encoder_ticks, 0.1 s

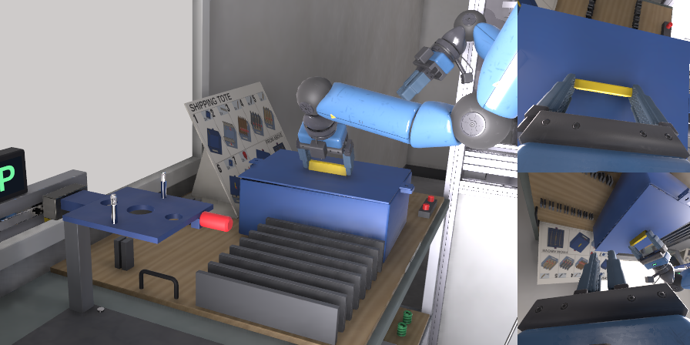R joints 3 7 116 33 -95 -45, 538 -121 307, 40 52 -75, -79 61 0, 16. L joints 7 14 82 37 -87 103, 571 143 170, 22 -58 -79, -94 -33 -2, 90. Torso joints 825. Base. Camera -178 1218 549, 64 -71 -30, -74 -67 3
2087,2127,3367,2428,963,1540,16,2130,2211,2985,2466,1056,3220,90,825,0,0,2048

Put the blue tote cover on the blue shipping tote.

2087,2127,3367,2428,963,1540,16,2127,2202,2996,2466,1057,3222,80,825,0,0,2048
